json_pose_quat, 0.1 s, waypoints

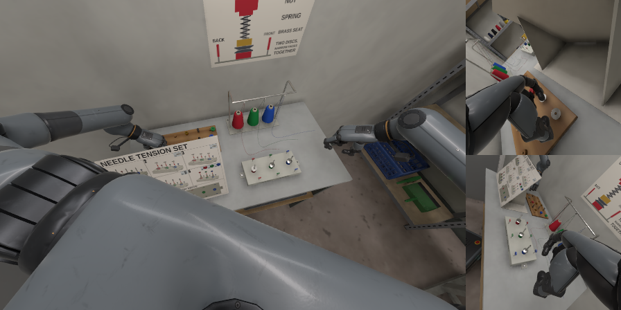R 530 -229 222, -1 0 -100, 15 99 -1, 19, tips 17 22 107, 26 71 109, 6 44 75, -13 40 66. L 329 492 64, 1 1 -100, -35 94 1, 19, tips 17 -22 108, 26 -71 110, 6 -44 74, -13 -40 67. Base. Head 22 62. Camera 109 24 740, 44 17 -88, 37 -93 0
{"right": {"position": [0.530, -0.229, 0.222], "rotation": [0.003, -0.077, -0.997, 0.003], "gripper": 0.019, "thumb": [0.017, 0.022, 0.107], "index": [0.026, 0.071, 0.109], "middle": [0.006, 0.044, 0.075], "ring": [-0.013, 0.040, 0.066]}, "left": {"position": [0.329, 0.492, 0.064], "rotation": [0.008, -0.177, 0.984, 0.006], "gripper": 0.019, "thumb": [0.017, -0.022, 0.108], "index": [0.026, -0.071, 0.110], "middle": [0.006, -0.044, 0.074], "ring": [-0.013, -0.040, 0.067]}, "base": [0.000, 0.000, 0.000], "head": [0.380, 1.083]}

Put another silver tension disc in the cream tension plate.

{"right": {"position": [0.531, -0.229, 0.223], "rotation": [0.002, -0.079, -0.997, -0.001], "gripper": 0.020, "thumb": [0.017, 0.021, 0.107], "middle": [0.006, 0.044, 0.074]}, "left": {"position": [0.330, 0.492, 0.060], "rotation": [0.005, -0.179, 0.984, 0.005], "gripper": 0.018, "index": [0.026, -0.071, 0.109]}}
